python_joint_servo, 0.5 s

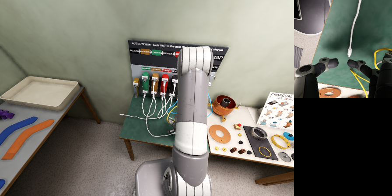R joints 10 41 -12 140 -5 -11 -15, 392 -161 837, 12 -16 -98, 99 14 10, 24, tips 0 -25 158, 30 122 159, 0 22 160, -30 125 157. Torso joints 845. Base. Head -8 48. Camera 16 145 1712, 66 -9 -74, -14 -99 0
arm.servo_j([0.167, 0.714, -0.205, 2.435, -0.090, -0.191, -0.255])
arm.gripper.move(0.024)
arm.move_thumb(0.000, -0.025, 0.158)
arm.move_index(0.030, 0.122, 0.159)
arm.move_middle(0.000, 0.022, 0.160)
arm.move_ring(-0.030, 0.125, 0.157)
torso.move(0.845)
base.move(0.000, 0.000, 0.000)
head.move(-0.141, 0.838)

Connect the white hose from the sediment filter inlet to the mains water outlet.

arm.servo_j([0.118, 0.870, -0.184, 2.320, -0.041, -0.233, -0.223])
arm.gripper.move(0.023)
arm.move_index(0.030, 0.127, 0.154)
